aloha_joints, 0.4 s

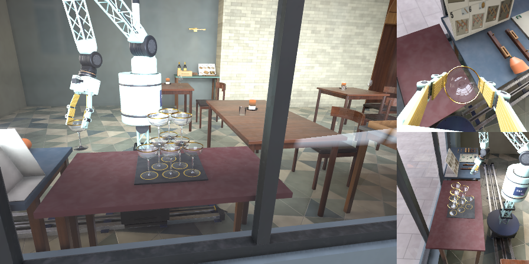R joints 124 49 144 0 -36 0, -305 -486 972, -22 -32 -92, -82 57 0, 97. Torso joints 333. Base. Camera 90 -1791 1340, 17 93 -31, 98 -17 3
[2.172, 0.859, 2.514, 0.004, -0.636, 0.002, 0.55, 0.333, 0.000, 0.000, 0.000]

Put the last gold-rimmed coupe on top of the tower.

[2.058, 0.681, 2.529, 0.003, -0.469, -0.003, 0.50, 0.333, 0.000, 0.000, 0.000]
